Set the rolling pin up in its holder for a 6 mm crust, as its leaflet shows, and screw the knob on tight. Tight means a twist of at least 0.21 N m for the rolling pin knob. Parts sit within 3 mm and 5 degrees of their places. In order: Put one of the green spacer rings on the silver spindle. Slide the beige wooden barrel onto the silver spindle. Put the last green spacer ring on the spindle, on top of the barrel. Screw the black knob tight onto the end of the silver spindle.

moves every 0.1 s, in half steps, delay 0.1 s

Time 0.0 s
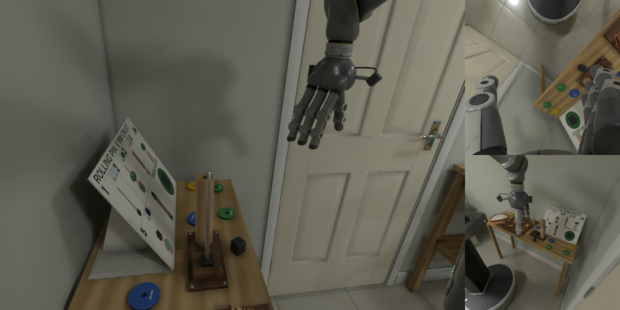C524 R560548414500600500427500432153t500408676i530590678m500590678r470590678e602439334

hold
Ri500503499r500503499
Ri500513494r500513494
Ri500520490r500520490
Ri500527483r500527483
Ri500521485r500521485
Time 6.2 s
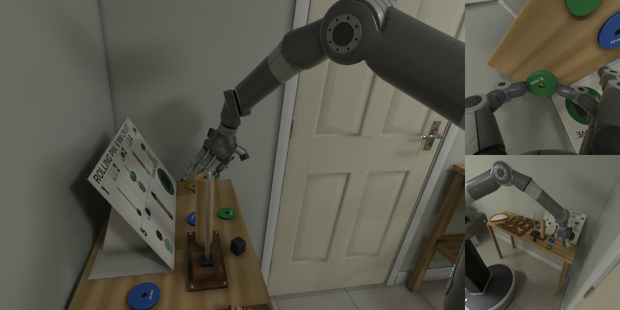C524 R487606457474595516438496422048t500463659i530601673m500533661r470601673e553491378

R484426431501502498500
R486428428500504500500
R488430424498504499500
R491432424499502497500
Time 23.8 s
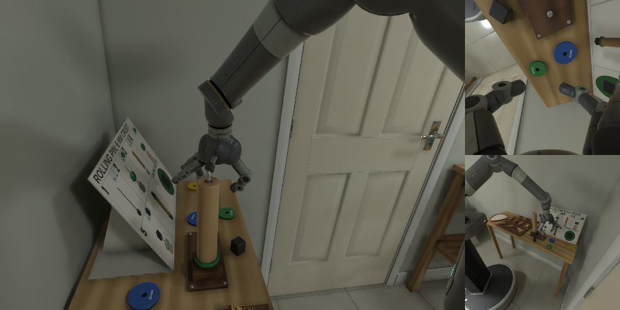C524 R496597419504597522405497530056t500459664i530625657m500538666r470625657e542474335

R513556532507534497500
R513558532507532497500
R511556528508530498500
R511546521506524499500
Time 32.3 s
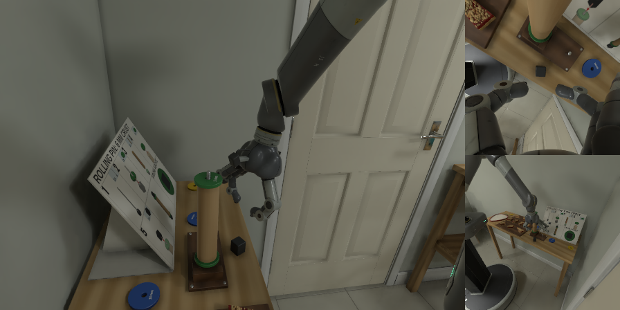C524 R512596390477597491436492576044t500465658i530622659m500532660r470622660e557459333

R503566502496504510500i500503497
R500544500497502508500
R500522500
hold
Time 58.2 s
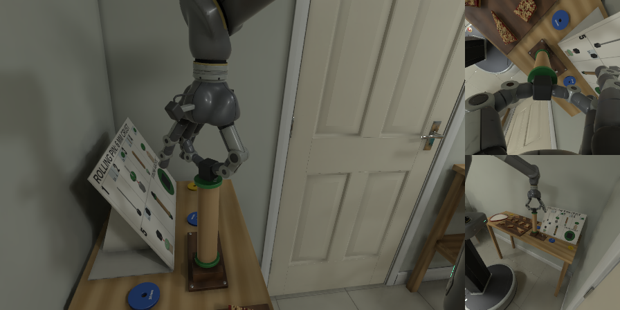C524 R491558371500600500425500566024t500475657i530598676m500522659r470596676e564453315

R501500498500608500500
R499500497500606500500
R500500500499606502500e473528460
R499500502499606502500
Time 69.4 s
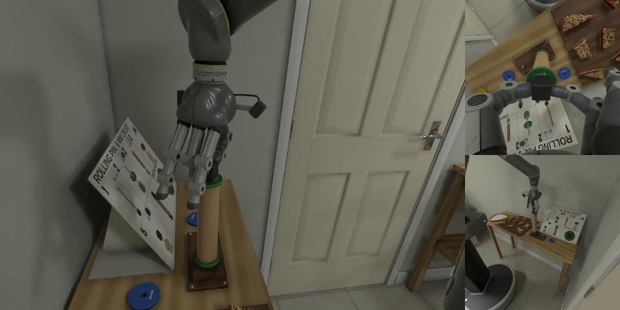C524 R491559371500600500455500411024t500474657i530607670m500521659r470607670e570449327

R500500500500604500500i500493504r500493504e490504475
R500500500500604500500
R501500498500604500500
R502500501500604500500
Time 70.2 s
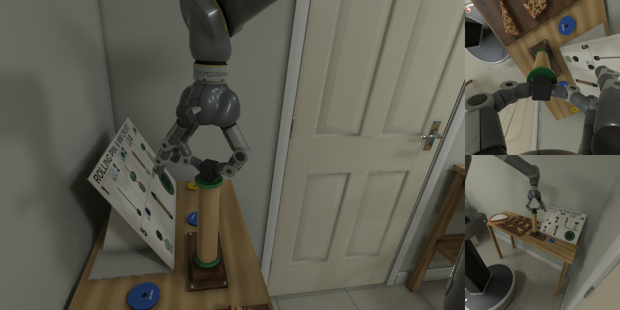C524 R491559371500600500412500548024t500474657i530598675m500521659r470598675e565452317

R500500500500604500500e479516466
R500500500500606500500
R501500498500606500500
R500498500500604500500e475526461
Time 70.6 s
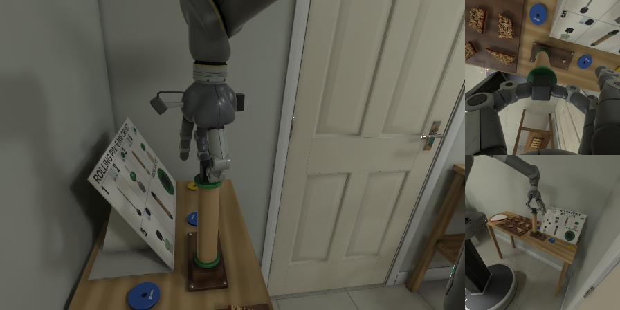C524 R491559371500600500476500597024t500474657i530598675m500521659r470598675e560455310

R500500500500604500500
R498500499500604500500
R501500498499604502500e470536458
R500500500499604502500
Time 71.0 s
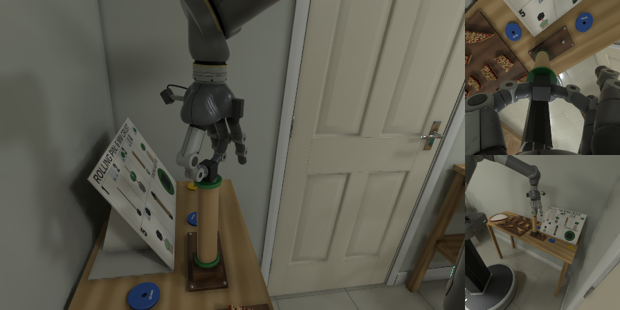C524 R491559371500600500554500584024t500474657i530598675m500521659r470598675e555462301

R500500500500606500500
R500500500500606500500
R500498500500604500500
R500498500500592500500
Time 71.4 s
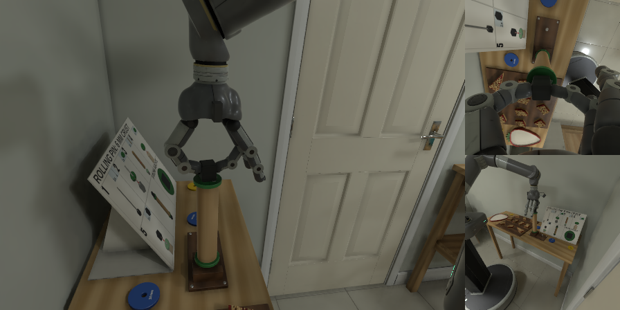C524 R491559371500600500598500518024t500474657i530598675m500521659r470598675e548472292

R499500502500562500500
R499500502499532502500
hold
R500500500500504500500
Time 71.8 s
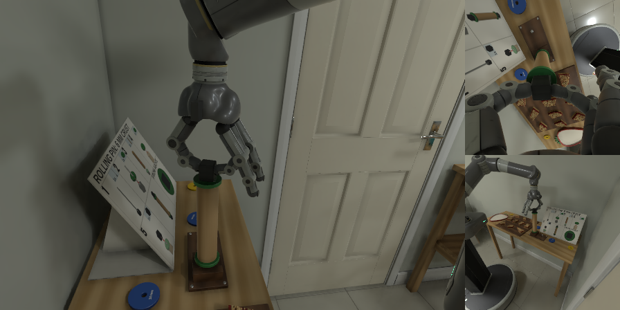C524 R491559371500600500595500469024t500474657i530598675m500521660r470598675e543479287

hold
hold
R500500500499512502500
R499500502499522502500
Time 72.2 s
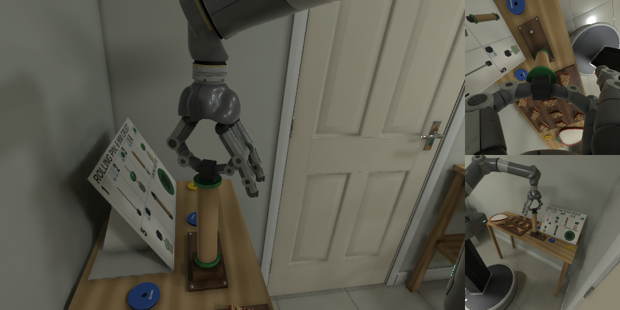C524 R491559371500600500595500469024t500474657i530598675m500521660r470598675e543479287

R499500502500526500500
R499500502500528500500e489522491
R500500500499528502500
R499500502499526502500t500513494i500499500m500478487r500499500
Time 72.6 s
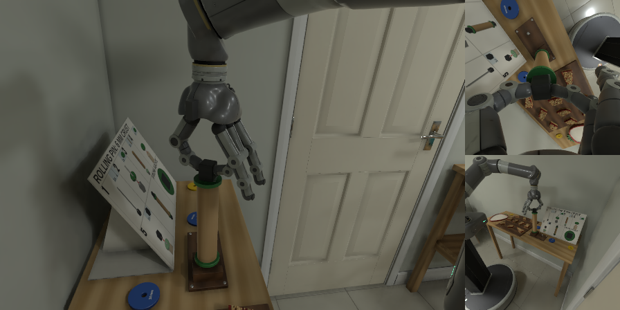C524 R491559371501600500589499455025t500473658i530598675m500521660r470598675e541482286

hold
hold
R502500501502506501500i500498501r500497501
hold
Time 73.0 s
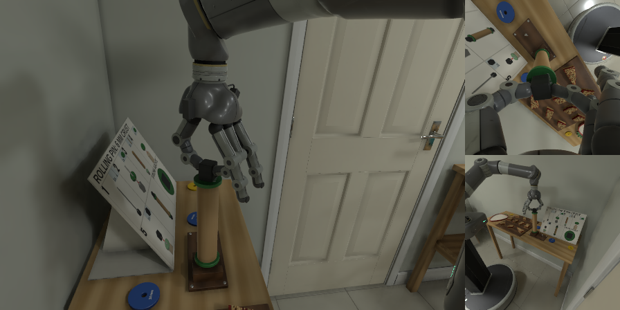C524 R491559371500600500585500447026t500473658i530597676m500522660r470597675e541484286

hold
R499500502499502502500t500510496m500482491
R499500502499498502500t500503499i500501500m500493498r500501500
R499500502500496500500t500499500m500501500
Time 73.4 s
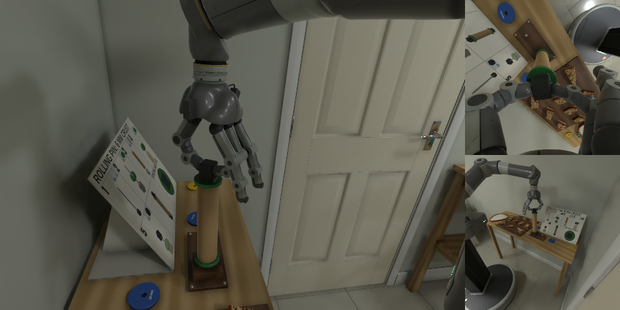C524 R491559371500600500585500447026t500473658i530595677m500522660r470595676e541484286

R499500502500496500500t500498500m500502500
R500502500500494500500t500496500m500503500
R500498500500492500500t500495500m500504500
R500486500500492500500t500490502i500513492m500513501r500514492
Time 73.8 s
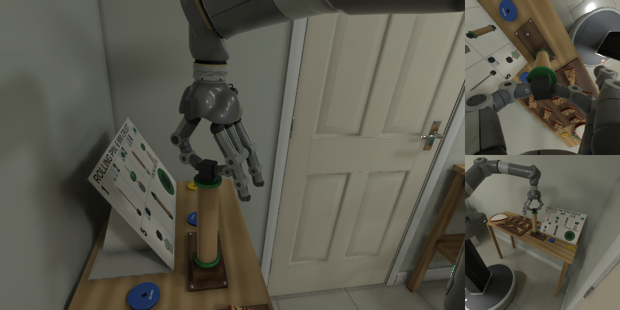C524 R491559371500600500588500452030t500471658i530596676m500524661r470596676e541483286

R502470501500488500500t500488509i500516491m500520513r500517490
R503448499500480500500t500485516i500516490m500517516r500516490
R508430495500474500500i500515489r500516489
R522426490500470500500i500512491m500502504r500513490
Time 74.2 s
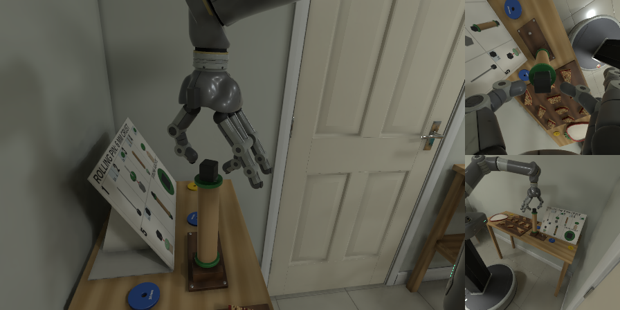C524 R491550371500600500593500464067t500456670i530612667m500546675r470613666e547475288

R537430486500468500500t500497503i500510492
R548436483500470500500t500500499r500503497
R550446480498472499500t500502498r500504496
R541460483499478497500t500502499
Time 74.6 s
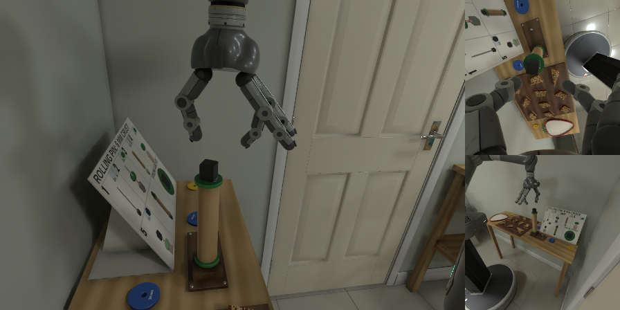C524 R498536368499600501599501485073t500450675i530624658m500546677r470621660e557464287

R528474489499486497500
R512488496r500505496
R503498499498498499500
Rr500503497
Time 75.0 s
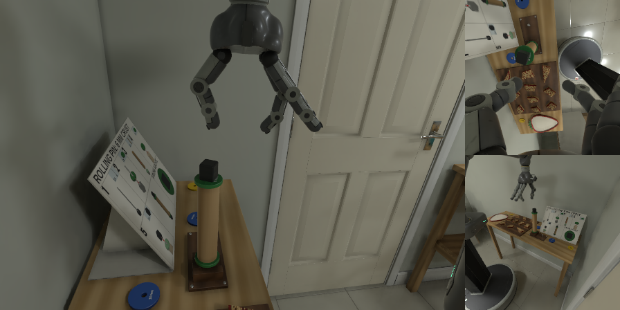C524 R505530365500600500600500496071t500452674i530625657m500546677r470622660e565458287

hold
hold
hold
R500500500
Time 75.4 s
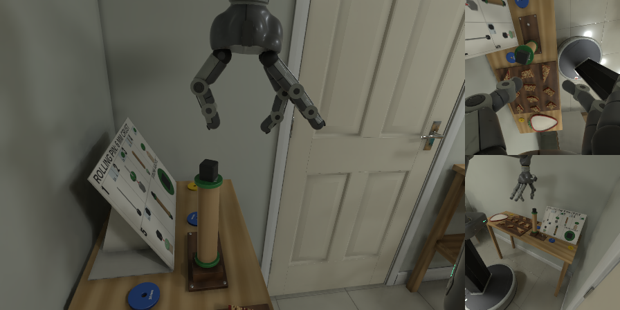C524 R505530365500600500600500497071t500452674i530625657m500546677r470625657e565458287

hold
hold
hold
hold
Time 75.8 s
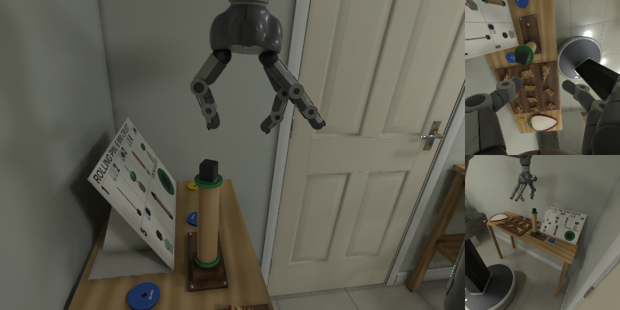C524 R505530365500600500600500497071t500452674i530625657m500546677r470625657e565458287

hold
hold
hold
hold
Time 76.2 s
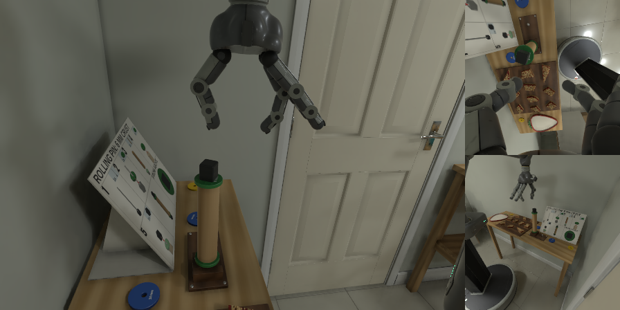C524 R505530365500600500600500497071t500452674i530625657m500546677r470625657e565458287

done
